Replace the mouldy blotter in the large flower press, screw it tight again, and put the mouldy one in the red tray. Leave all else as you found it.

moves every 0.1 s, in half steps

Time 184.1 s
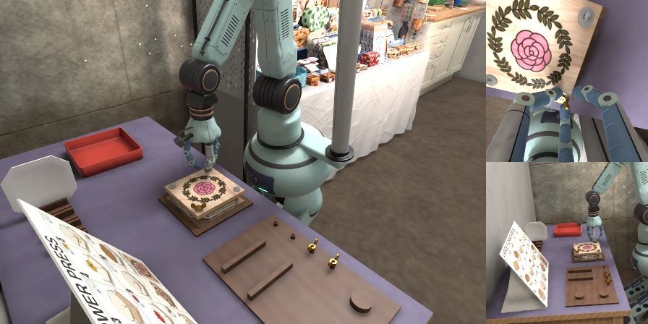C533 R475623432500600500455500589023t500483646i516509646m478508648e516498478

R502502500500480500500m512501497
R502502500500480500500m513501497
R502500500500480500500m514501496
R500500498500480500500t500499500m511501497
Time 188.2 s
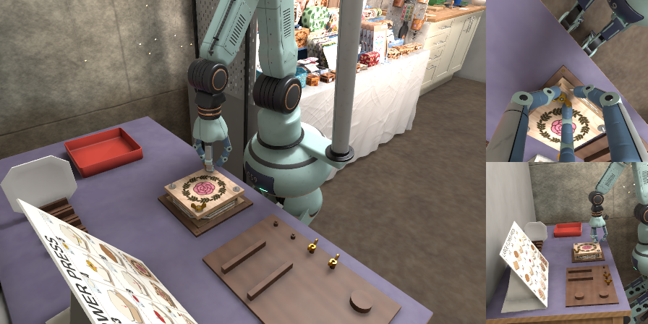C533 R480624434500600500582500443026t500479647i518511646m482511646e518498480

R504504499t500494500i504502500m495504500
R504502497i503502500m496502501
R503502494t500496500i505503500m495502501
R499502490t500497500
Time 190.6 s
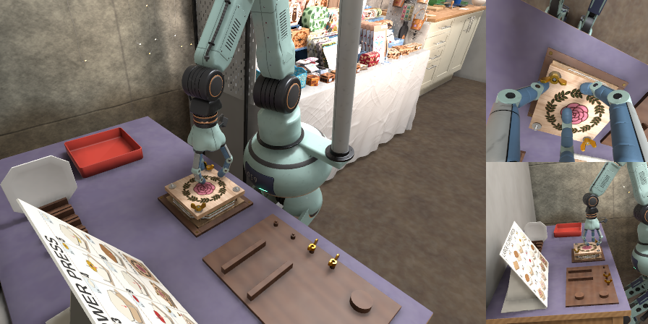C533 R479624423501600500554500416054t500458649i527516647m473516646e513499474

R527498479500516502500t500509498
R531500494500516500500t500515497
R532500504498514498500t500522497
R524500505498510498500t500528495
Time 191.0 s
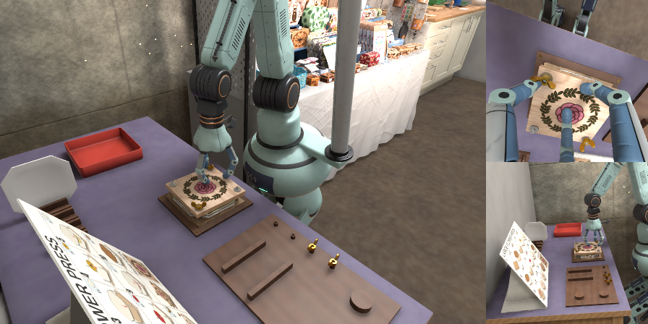C533 R482623422499600500547500412060t500449649i527516647m472516646e514499475

Rt500532494
R516504500500506498500t500535493
Rt500538491
R518506500t500535490
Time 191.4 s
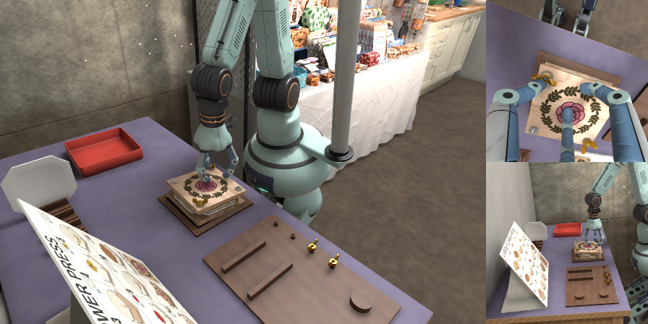C533 R482623422498600500548501412054t500456648i527516647m475516645e514499476

Rt500537489m497501502
Rt500526491
Rt500492503
Rt500481508
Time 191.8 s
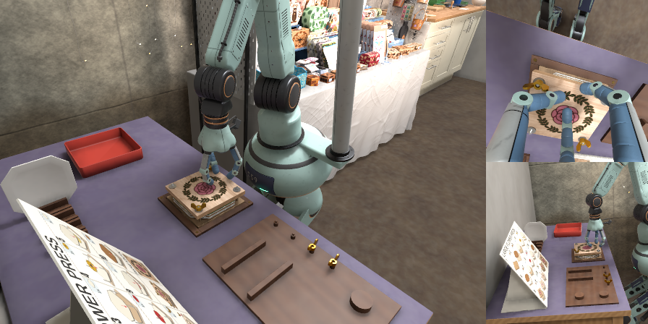C533 R484624422500600500545500411037t500484641i527516647m472516647e514499476

Rt500480507m500500499
Rt500487504
Rt500488503
Rt500487503
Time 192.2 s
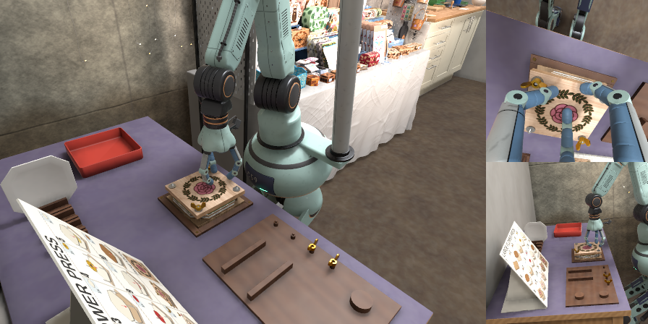C533 R484624421500600500545500411042t500476644i527516647m472516646e514499476

Rt500485503
Rt500484503
Rt500485503
Rt500490502
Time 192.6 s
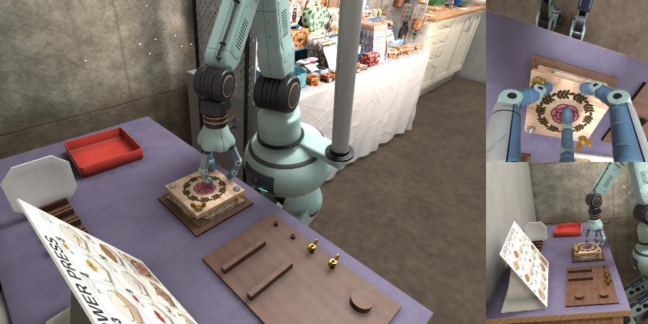C533 R484624422500600500545500411050t500465647i527516647m472516646e514499476

hold
Rt500495501
Rt500497501
R500500502t500504500i496498500m504498500
R502498498t500506499
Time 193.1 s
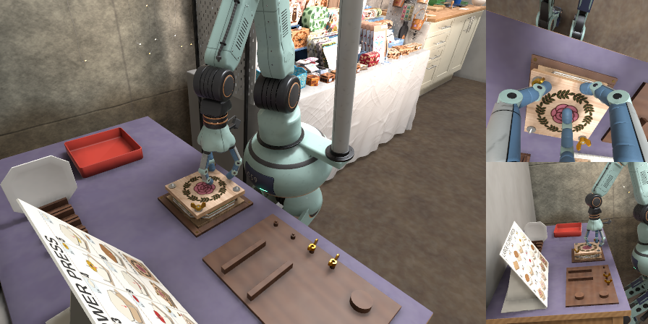C533 R484624422500600500545500411050t500464648i527516647m472516646e514499476

R505494495t500508499m504498500
R503488492t500504498i497498499
R503480496500502500500t500511496i487492494m512493495
R500472500500504500500t500503499i496498499m503498499
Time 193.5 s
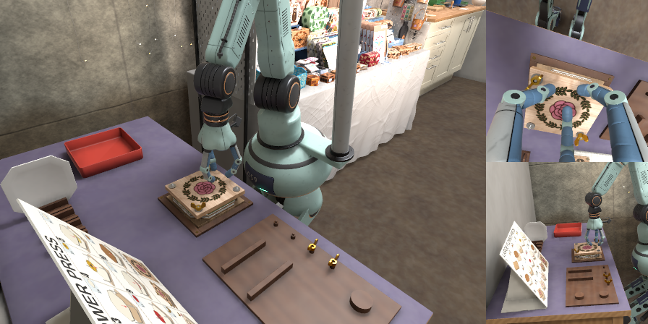C533 R485621421500600500544500410035t500472645i521512645m478513646e515498477

R497472506500514500500t500510497i489494495m511493495
R492484513500534500500t500497502i507504503m494503503
R489494521500558500500
R484500530500582500500
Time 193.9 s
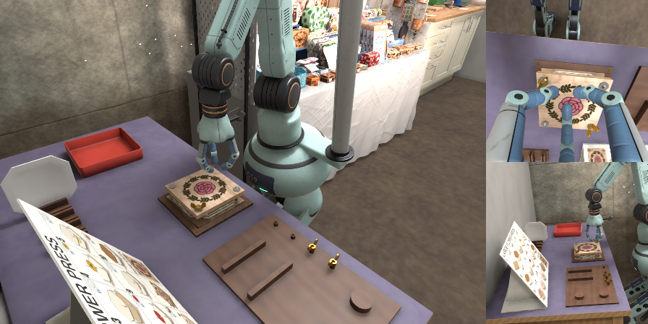C533 R484617423500600500521500402031t500475645i519511645m480512645e517498481

R479500538500596500500
R479500540500600500500
R481502534500592500500
R486504526500572500500
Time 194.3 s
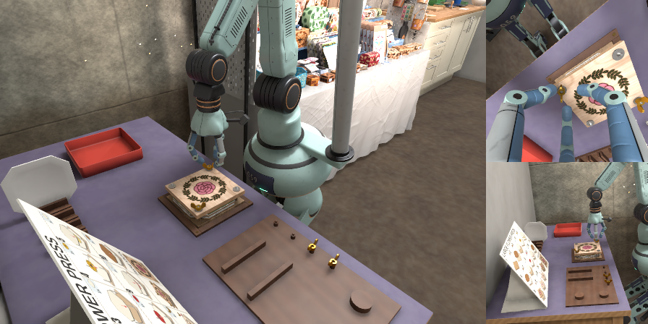C533 R479617431500600500451500413037t500473646i523513646m477513647e520497483

R492508517500546500500
R495520509500524502500
R497528504500510502500
R500526500
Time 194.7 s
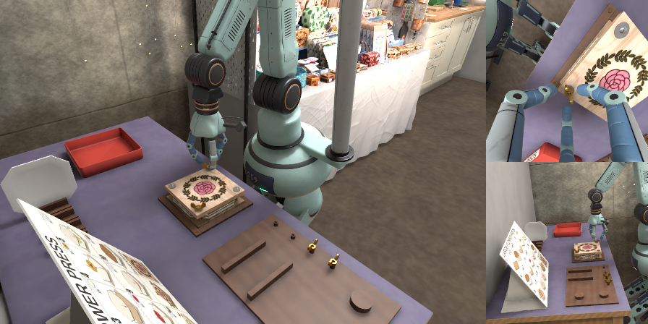C533 R478621434500600499432499426037t500473646i523513646m477513647e519497481

R500520500
R500510500
hold
hold
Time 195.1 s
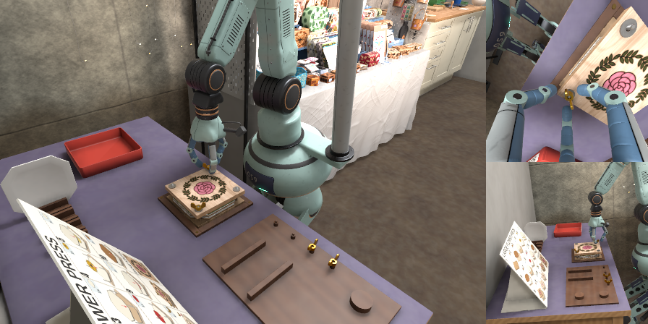C533 R478624434500600499432499426037t500473646i523513646m477513647e518498480

hold
hold
R496500499502500498500t500497500i503502500m497501500
R490500499t500495500i504503500m496502500
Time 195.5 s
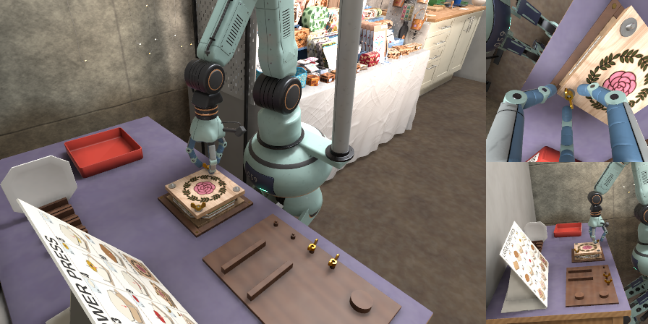C533 R477624434500600500432500426040t500472646i524514646m476514647e517498479

R482502496
R476502495
R471500490m499501500
R468500486i501500500
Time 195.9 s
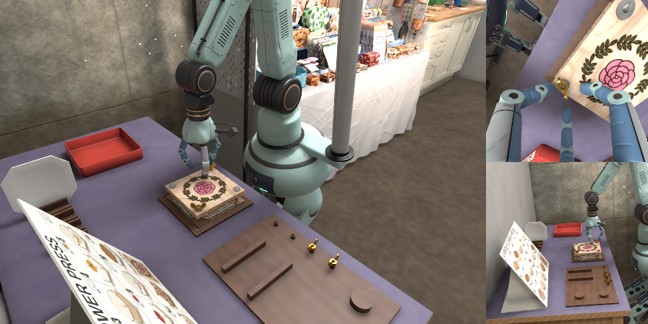C533 R472624432501600501432501426047t500468646i527516646m473516647e515499476

R468500480
R473500472
R489500464
R507500461500504502500
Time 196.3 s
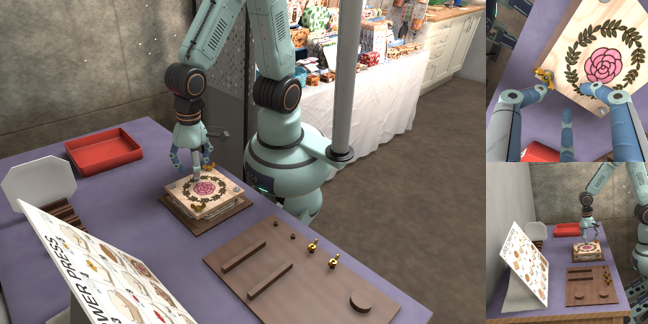C533 R468624426501600501432501427048t500467647i527516646m473516647e510500472

R526498469500506502500t500502500
R539498483500506500500
R542500504498506500500t500502500
R537502525498506500500
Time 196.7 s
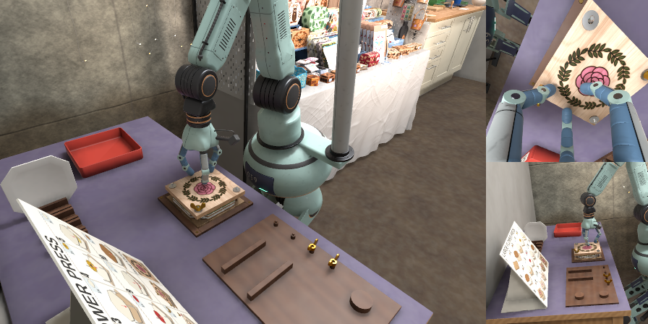C533 R475624423500600500429500429045t500472646i527516646m473516647e512500473

R521502541500506500500t500497501
R502500543500506500500t500495501
R485500534500506500500t500495501
R477500521t500496501
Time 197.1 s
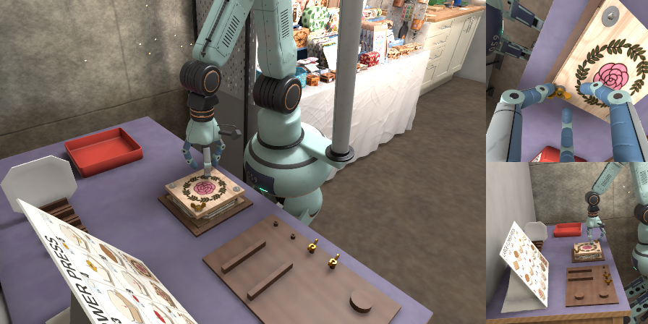C533 R475624430500600500426500432047t500469646i527516646m473516647e515498477

R483500510t500497501
hold
R498500500500502500500t500501500
Rt500502499
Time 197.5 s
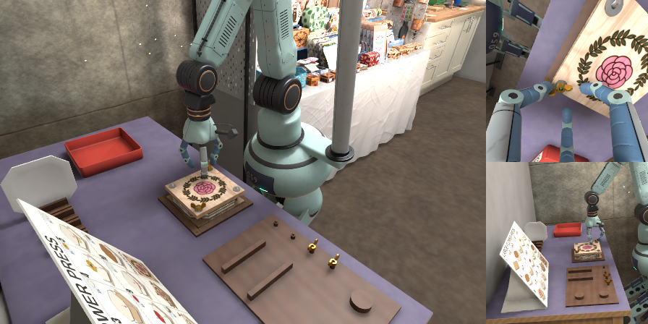C533 R473624432500600500426500433049t500465648i527516646m473516647e515498477

R496500499t500503499
R484500500
R472500500500504500500t500504499
R467500488500506500500t500505499
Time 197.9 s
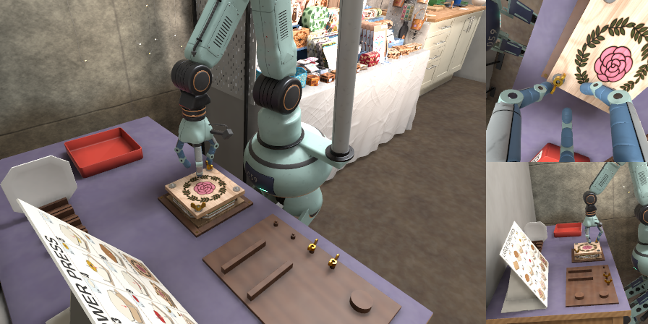C533 R469624432500600500424500435049t500465647i527516646m473516647e514499475

R473498472500504500500
R489498460500504500500t500506499
R510500459500506500500
R528500471500506500500t500506498
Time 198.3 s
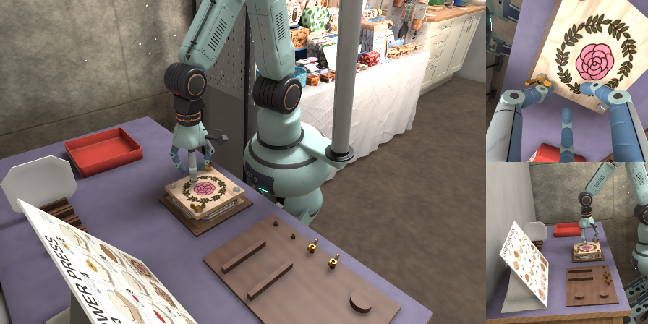C533 R468624424500600501422501437046t500470646i527516646m473516647e510500471

R540500487500506500500
R543500510500506500500
R535500527500506500500t500496501
R519502541500506500500t500494502
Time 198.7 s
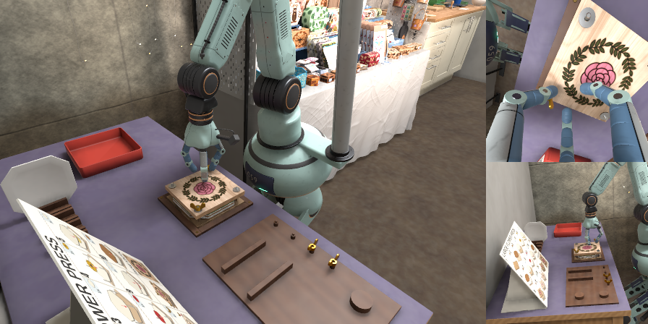C533 R475623426500600501420500441043t500475644i528516646m473516647e513499475

R502502547t500493502
R481500538500504500500t500493502
R464500525500506500500t500494502
R459500505500506500500
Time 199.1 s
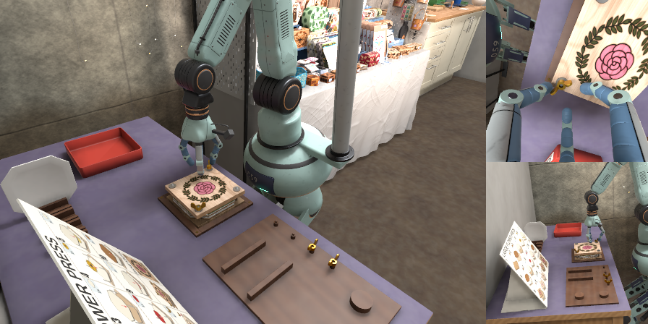C533 R472623433500600500418500443049t500466647i528516646m473516647e515498477

R460500485500504500500
R474498468500504500500t500503499
R489500458500504500500t500505499
R511500461500506502500t500506498
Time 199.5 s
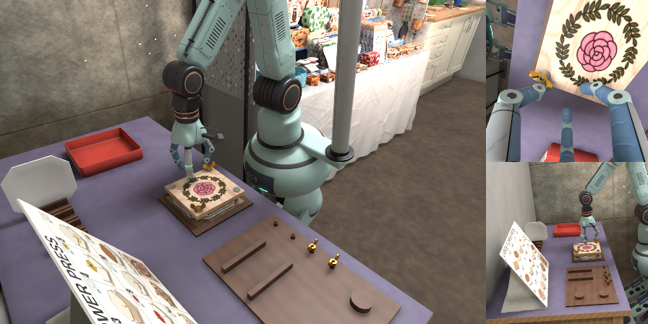C533 R466623428501600500416501446050t500464648i528516646m473516647e511500472

R530498470500506502500t500506498
R542498489500506500500t500504499
R543500510500506500500t500501500
R534502529500506500500t500498501
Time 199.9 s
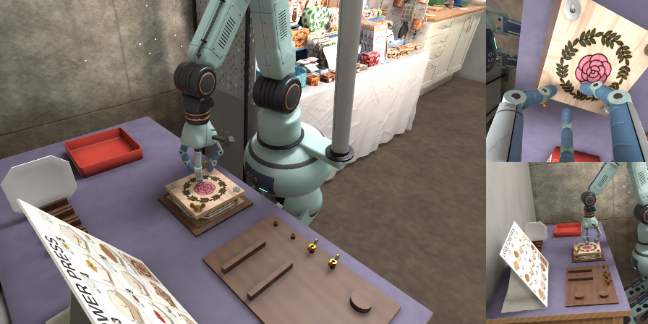C533 R474623426500600501414500450044t500474645i528516646m473516647e513499474

R521502541500506500500t500495502
R498502544500506498500t500494502
R479500538500506498500t500494502
R465500522500504500500t500496501
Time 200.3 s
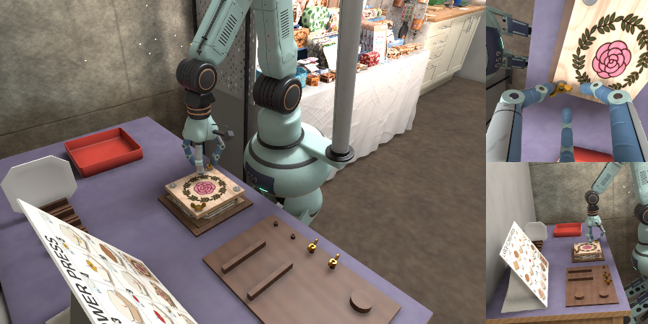C533 R472623433501600500411501454049t500466647i528516646m473516647e516498477

R459500505500504500500
R462500485500504500500
R472500468500506500500t500503499m501499500
R495500461500506502500t500511497i491495498m509495497
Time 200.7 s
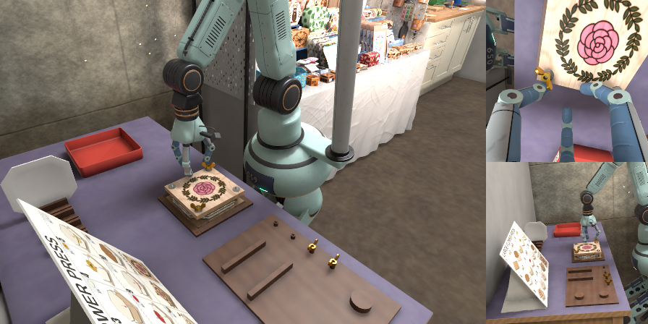C533 R466623430501600500410501457050t500464648i527516646m473515647e511500473

R517500464500504502500t500520493i481489492m519489491
R531500476t500527489i472484485m528484484
R534500488500502500500t500527487i470483480m530483480
R526500489t500489506i512507507m487507507
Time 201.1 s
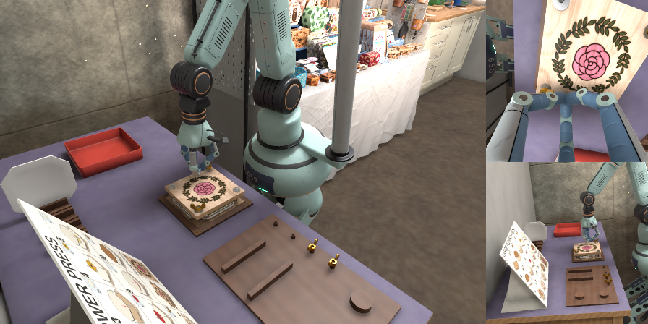C533 R472623425500600501409500458000t500491638i506502636m495501636e512499473

R514498486
R522498501t500483508i518511509
R537500525t500488504i509506503
R531500542t500498500i503502501
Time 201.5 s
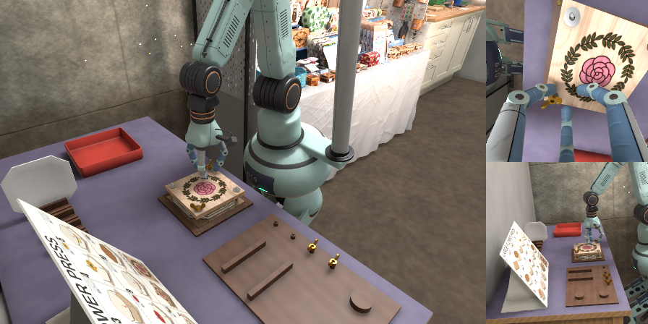C533 R477623427500600500409500458038t500472648i523513646m477513646e514499476

R514500548t500501499
R502500533t500501499
hold
hold
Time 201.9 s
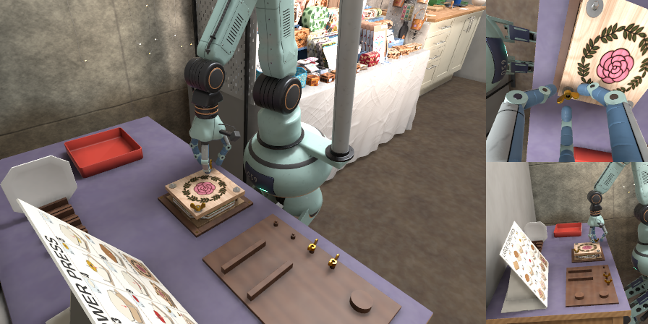C533 R478623433500600500409500458038t500473647i524514647m476513646e518498480

R500500500
hold
hold
R500502500500526500500
R498502500500552500500
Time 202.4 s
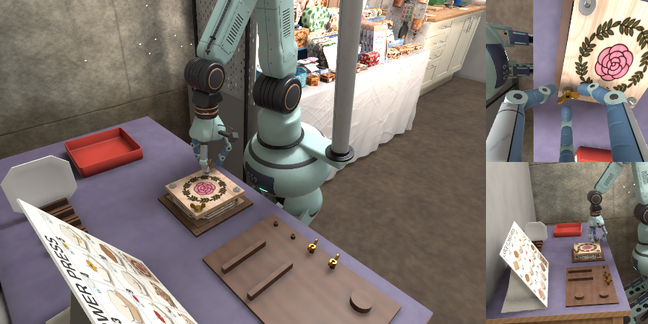C533 R478623433500600500404500470038t500473647i524514647m476513646e518498480

R498502498500560500500
R500502498500562500500t500504500i496498500m504498501
R500502498500562500500t500504499i495497498m504498499
R500502500500558500500t500505500i495497500m504498500
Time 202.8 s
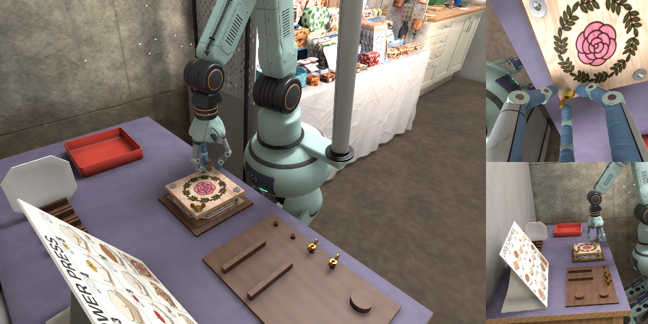C533 R478623433501600500401501516031t500476646i520512646m479511646e517498479

R498502500500536502500t500505500i495497500m505498500
hold
Rt500505500i496497500m504498500
Rt500505500i495497500m505497500
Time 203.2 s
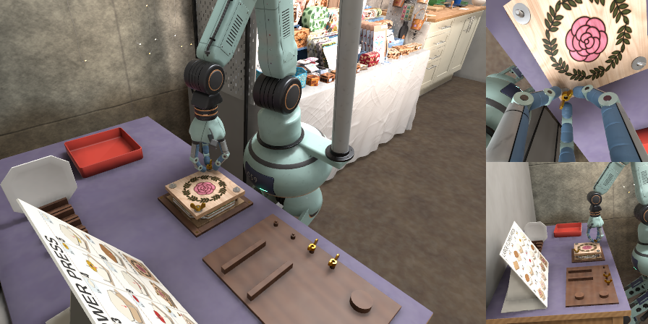C533 R477623433500600500404500526023t500481647i517509647m483510647e517498479

Rt500505500i495497500m505497500
Rt500505500i495497500
Rt500501500i495497500m505497500
Ri495497500m505497500
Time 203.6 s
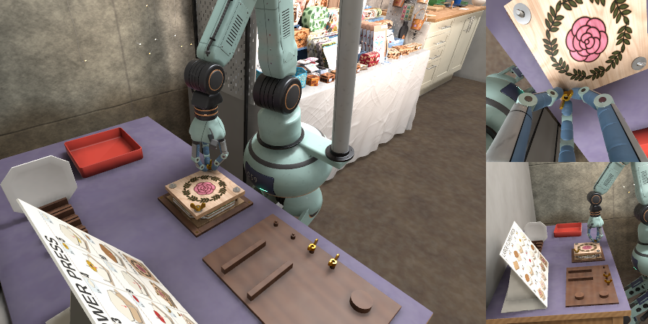C533 R477623433500600500403500526012t500484647i511507648m488507647e517498479

Rt500499499i494496499
Ri493496499m500500499
Rt500505498i494496496m505497497
Rt500509497i491494494m509495495
Rt500511496i488492492m513492493
Rt500507497i491494494m509495495
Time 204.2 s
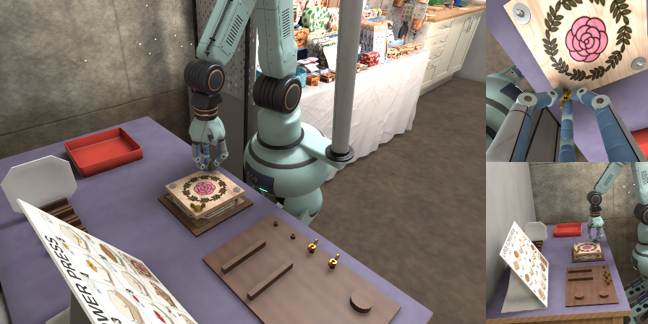C533 R477623433500600500403500526009t500485647i509506648m490506647e517498479

R502496500
R502492500t500507497
Ri490493494m508494495
R500496500t500508497i488492493m509493495
Rt500509496i487492492m510492494
hold
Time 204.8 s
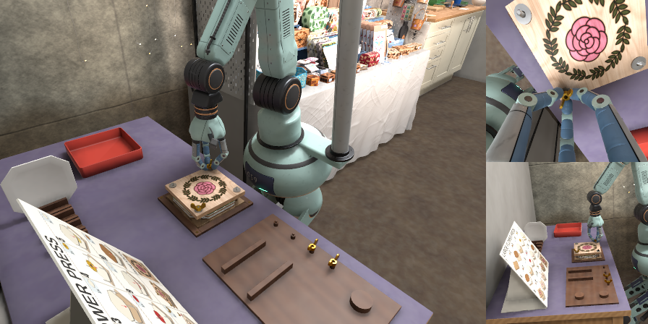C533 R477623433500600500403500526009t500485647i510506647m491506647e517498479

Rt500507496i491494494m508495495
R500502500t500502499i497498498m503498498
R500504500t500499500i501501500m499501500
R500504500t500497500i503502500m497502500
Rt500495500i505502500m496502500
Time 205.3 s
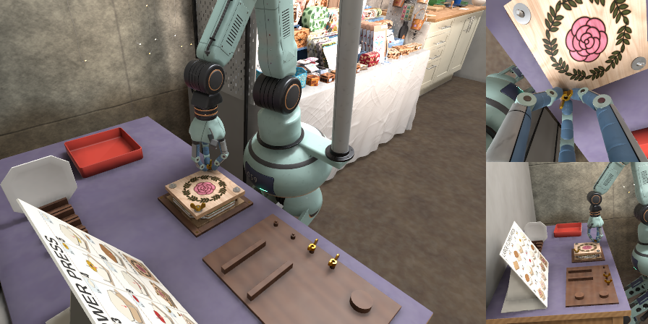C533 R477623433500600500403500526013t500483647i511507648m489507647e517498479

Rt500485499i516508499m485508499
Rt500490500i513507500m487507500
Rt500494500i509505500m491505500
Ri503501500
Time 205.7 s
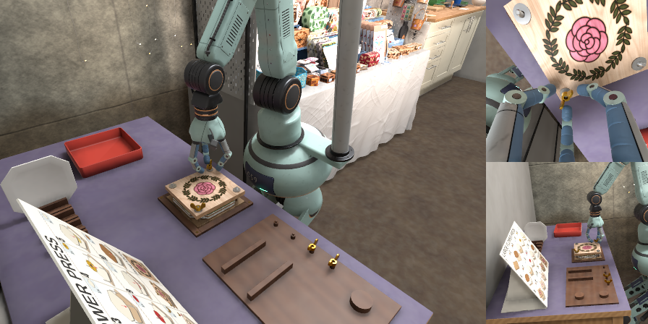C533 R477623433500600500403500526039t500472647i524514647m477514647e517498479

Rt500498500i502501500m497501500
R499500504
R497500508t500496500i503502500m496502500
R492500513
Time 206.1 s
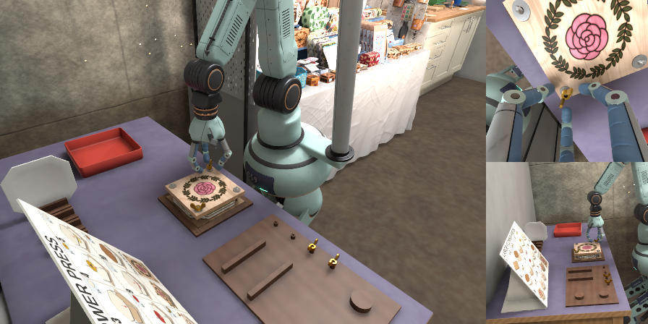C533 R477623434500600500403500526045t500469647i526515647m473515647e517498479

R487500518
R483500522
R481500524
R471500520500502500500
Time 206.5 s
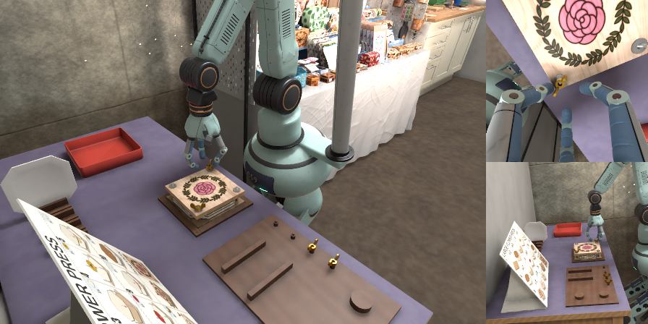C533 R474623438500600500403500526048t500468647i527516647m472516647e518498479

R464500511500500500500
R461500493500490500500t500502500
R464500471500480500500t500504499
R480500457500474500500
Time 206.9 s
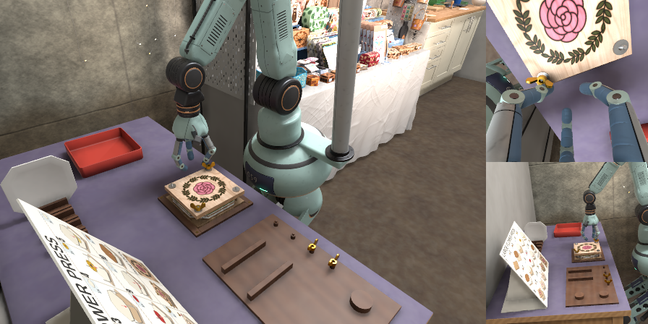C533 R465623435501600500401501517047t500468647i527516647m472516647e514499476

R500498452500474500500t500501500
R522498459500474500500
R534500470500474502500t500499500
R539500493500474500500
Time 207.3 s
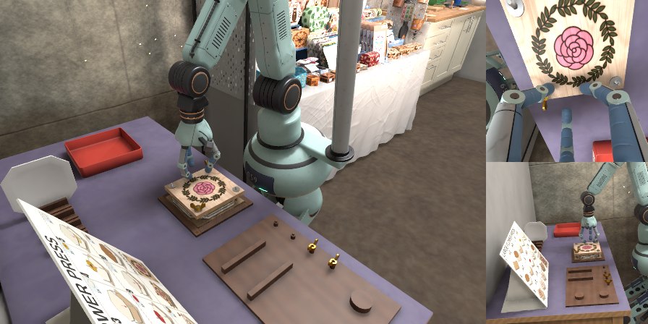C533 R470623427500600501400500497047t500469647i527516647m472516647e512499474

R537500509498474500500
R524500519498474500500
R509500521500476500500
R500500512500486498500
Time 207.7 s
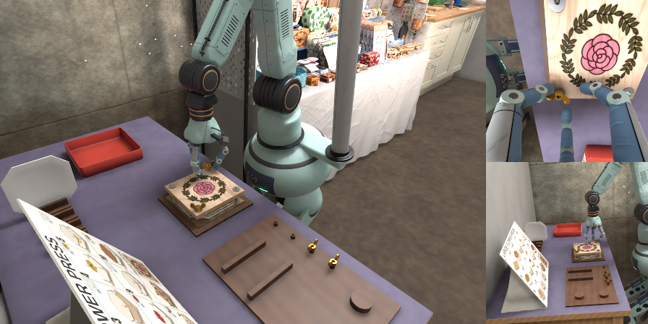C533 R475623431500600500402500479048t500468647i527516647m472516647e515498477

R499500504
hold
hold
R495500509500490500500
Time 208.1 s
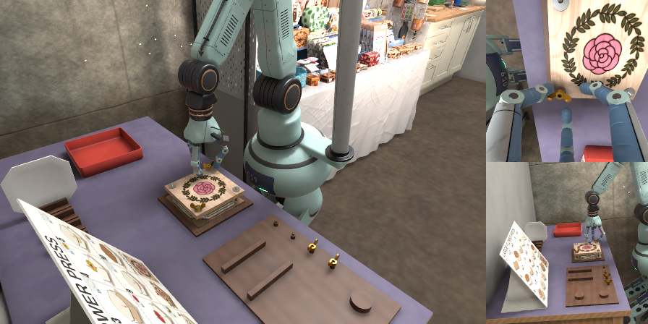C533 R474623432501600500403501477048t500468647i527516647m472516647e516498477

R489500519500478502500
R480500515500474502500
R471500504502474500500
R467500488502474500500
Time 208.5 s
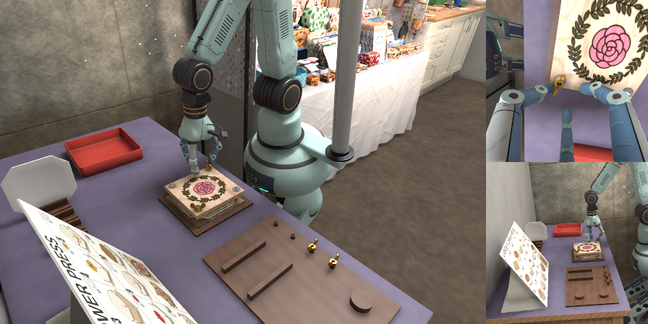C533 R469623434500600500409500459048t500468647i527516647m472516647e515498477

R471500474500474500500
R485498464500474500500
R498500457500474500500
R515500460500476500500
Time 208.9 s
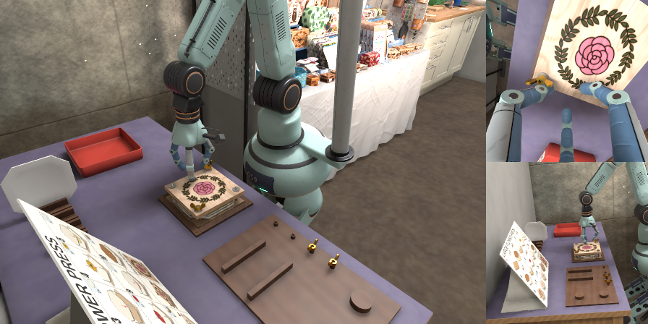C533 R467623426500600500418500442048t500468647i527516647m472516647e511500472

R529500466500476500500
R539500483500474500500
R543500498500474500500
R537498513498474500500
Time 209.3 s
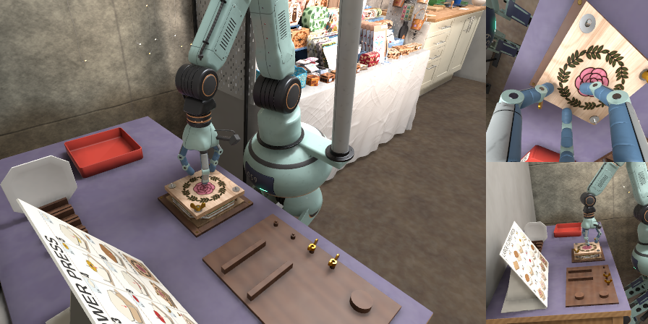C533 R475623423500600501431500428048t500468647i527516647m472516647e512500473

R527500524498474500500
R512500530500474500500
R498500530500476500500i498499499m501500500
R487500524500476498500t500504499i494497498m505497498
